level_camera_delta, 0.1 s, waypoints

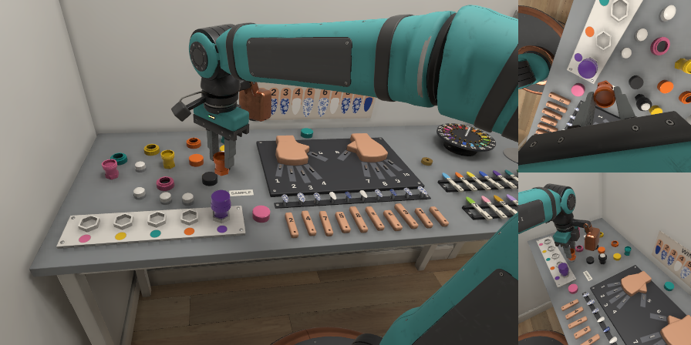R -61 391 587, 0 100 1, -79 0 62, 34. Camera 527, 3 59 81, 100 -5 0

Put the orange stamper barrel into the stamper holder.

R446525454499494501490
